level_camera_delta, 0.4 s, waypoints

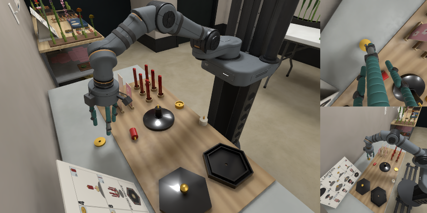R -236 504 510, -19 98 2, -42 -10 90, 70. Base. Camera 594, -2 63 77, 100 3 0

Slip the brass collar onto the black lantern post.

R461525479498436505500
